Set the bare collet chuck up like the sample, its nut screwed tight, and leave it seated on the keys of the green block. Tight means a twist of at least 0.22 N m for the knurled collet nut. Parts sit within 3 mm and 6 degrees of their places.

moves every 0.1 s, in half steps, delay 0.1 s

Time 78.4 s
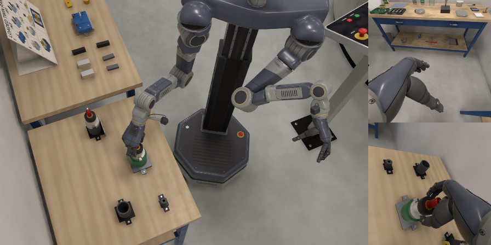C562 R469852405500600500476500403055t515512624i524581625m506582626r490540566l478539559e509834489 L636807389458583465425490565096t515512623i521394624m504394625r487393622l472396602e580808443

R501498504500402500500
R503498503500402500500
R500500503502402499500
R501500502502400499500
R501498502502402499500t500503500i500497500m500497500
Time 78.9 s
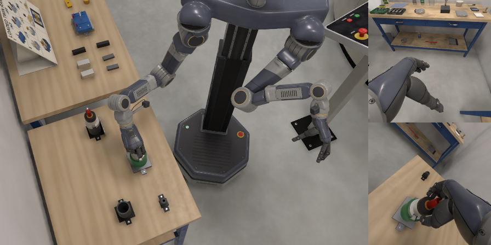C562 R469852405499600500556500417055t515512624i524581625m507582626r490540566l478539559e491828484 L636807389458583465425490565096t515512623i521394624m504394625r487393622l472396602e580808443

R503498503500402500500t500505500i500495500m500494500
R503498503500406500500t500505500i500495500e437442446
R501496502500436500500t500504500i500495500m500494500
R501496502t500499500i500495500m500499499
R503498503500496500500t500510499m500494498r500500499
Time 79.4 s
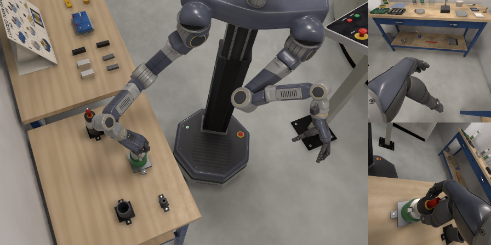C562 R469852405500600500599500487046t515516625i524577625m506576626r490540566l478539559e473814472 L635807389458583465425490565096t515512623i521394624m504394625r487393622l472396602e580808443

Rt502526494i499488498m499488496r500500497l501500498
Rt503539487i498482495m499482494
R503498503500502500500t504539487i498481495m499481494r500500497l501501497
R504498502500534500500t504539487i498478495m500479493r500500497
R504498502500572500500l501500498
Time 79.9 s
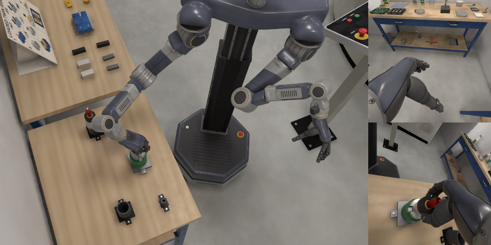C562 R469852405500600500599500484042t514519624i524575625m506575625r490540563l479540556e475816474 L635807389458583465425490565096t515512623i521394624m504394625r487393622l472396602e580808443

R503498503498592501500r500500497l500500498
R503498503498598501500l500500498
R503498503500598500500
R501498502500598500500t507540486r500501497l500501498
R501498502500598500500
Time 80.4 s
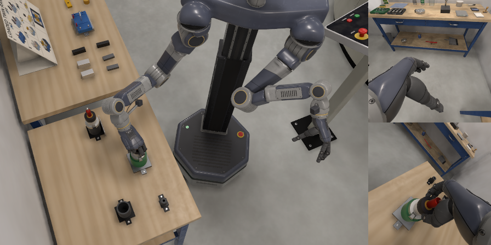C562 R469852405500600500551500414042t513518624i525574626m507575625r490540559l479540554e495830485 L636807389458583465425490565096t515512623i521394624m504394625r487393622l472396602e580808443

R503498503498598501500
R504498502498598501500i497479494r500501499l500501499
R504498502500598500500
R504498502501596502500
R504498502501596502500t506539486r500501499
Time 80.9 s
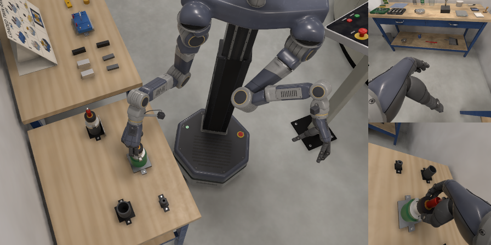C562 R469852405501600500461500408042t515518624i524575626m507575625r490542557l478542551e515834489 L636807389458583465425490565096t515512623i521394624m504394625r487393622l472396602e580808443

R504498502500598503500e489500493
R503498500500594503500t505534490i497482496m499483495
R503496500500564503500t502515498i499492499m500492499
R503496500500526500500t499500500i501500500m500501500r500499500
R503498500500506500500t499498500i501502500m500502500
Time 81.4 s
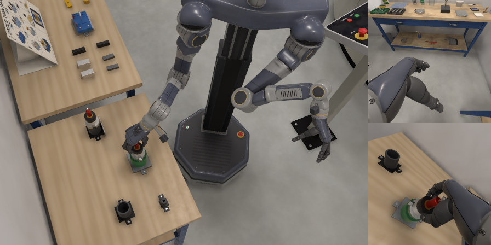C562 R469852405499600500409499458043t515517625i524576626m506575626r490543556l478542551e511834486 L636807389458583465425490565096t515512623i521394624m504394625r487393622l472396602e580808443

Rt500498500i500503500m500503500
Rt500497500i500504500m500503500
R501498502t500494499i499506499m500506499r500499502l501498502
Rt500496500i499503500r500499506l501498503
R500500503500478500500t500499500m500501500l500498506
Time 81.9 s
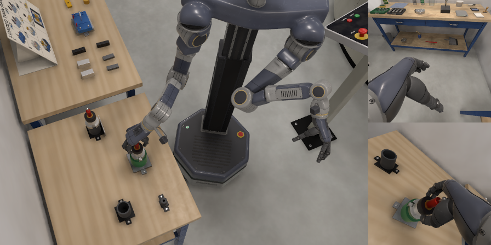C562 R469852405499600500409499459055t515512624i524582625m506581625r490541558l479540552e510834486 L636807389458583465425490565096t515512623i521394624m504394625r487393622l472396602e580808443

R501500502502438499500i500499500l500499505
R503498503502412499500r500500502
R501498504498404501500r500500502l501500502
R500498503498402501500t500501500r500500502
R500498500500402500500r500500502l500500501
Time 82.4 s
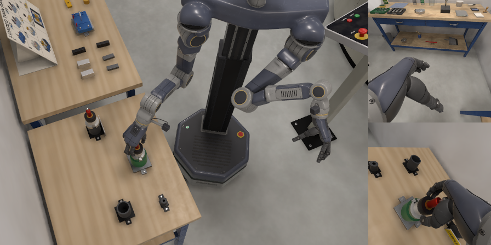C562 R470852405500600500446500416055t515512624i524581625m506581625r490541563l479539558e515835489 L636807389458583465425490565096t515512623i521394624m504394625r487393622l472396602e580808443

R500498500500402500500r500500502l500500501e430486494
R500500503500402500500
R501500504500402500500
R503498503499400498500
R503498503502400499500
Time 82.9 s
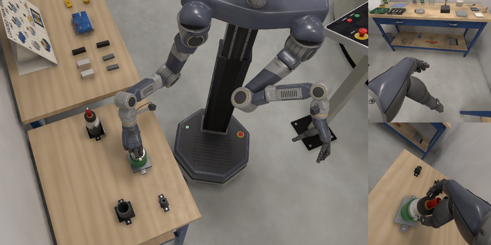C562 R469852405499600500543500410054t515512624i524581625m506581625r490541566l479539560e492828485 L635807389458583465425490565096t515512623i521394624m504394625r487393622l472396602e580808443

R501498502502402499500
R501498502500402500500t500505500i500495500m500495500
R503498503500402500500
R503496503500426500500t500505500i500495500m500495500
R503496500500466500500t500499500i500495500m500495500
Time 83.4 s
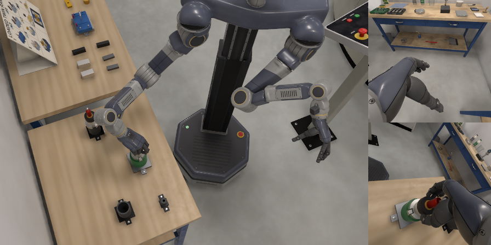C562 R469852405499600500596501472047t515515624i524578625m506577626r490541566l479539560e476817475 L635807389458583465425490565096t515512623i521394624m504394625r487393622l472396602e580808443

Rt500500499i500499500m500499500
R501498504500500500500t500513498i499495499m500495498r500500499l500500499
Rt501526495i499490498m500490497r500500497l501500497
Rt502532492i499485497m500485495
R501498502500522500500r500500497l501500497e503508516
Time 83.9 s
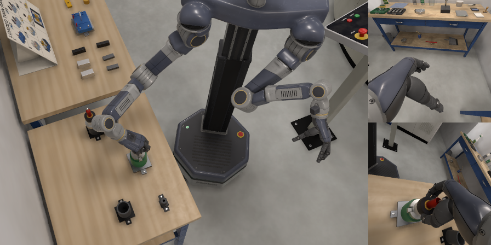C562 R469852405500600500599500487043t515518624i524575625m506576625r490541564l479539558e474815472 L635807389458583465425490565096t515512623i521394624m504394625r487393622l472396602e580808443

R504498502500560500500t503531492i498483497m500483495r500500497l500500497
R504498502500586500500
R503498503500594500500t504531491i497484497r500500497l500501498
R503500503498594501500
R501500502498596501500t505532491r499501497l500501498
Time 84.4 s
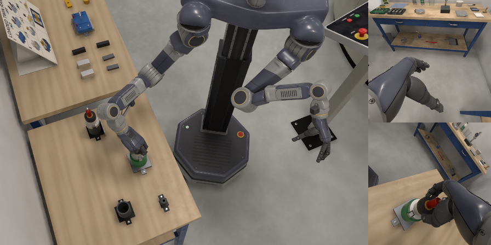C562 R469852405500600500571500429042t514518624i524574626m506575625r491540560l479540554e488826484 L635807389458583465425490565096t515512623i521394624m504394625r487393622l472396602e580808443

R501498502500596500500
R501498502500594500500
R501500502500594500500i498484496r500501498l500501499
R504500502500596500500
R504498502500596500500
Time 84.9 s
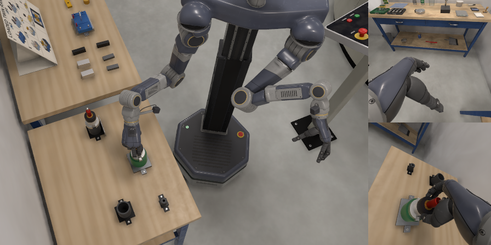C562 R469852405500600500488500401042t514518624i524574625m506575625r490542557l478541552e510834489 L636807389458583465425490565096t515512623i521394624m504394625r487393622l472396602e580808443

R501498502501596502500
R500498503500582503500t510531491r500501500l500501499
R498498504498562501500
R498498507500548500500t514532491m498482494
R496498508500542500500t518531492
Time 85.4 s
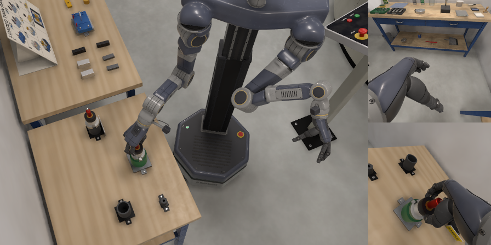C562 R470852405500600499429499430040t506519623i526573625m508576626r490543556l478542551e516835489 L636807389458583465425489565096t515512623i521394624m504394625r487393622l472396602e580808443

R495498509501542502500t521531491e474496491
R501498504502538499500
R503498503502530499500t521531491i495483496m499485495
Rt516531491i496481496m500492498
R506498498
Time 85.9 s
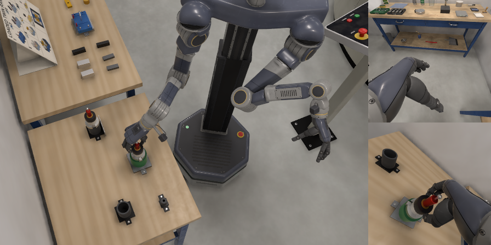C562 R468852406499600499410499457036t511521624i525575625m505568624r490543556l478542551e511834487 L635807389458583465425490565096t515512623i521394624m504394625r487393622l472396602e580808443

hold
hold
Rt508515497i498490498m500498499
Rt500500499i500501500m499500500
Rt500499500i500502500m500501500
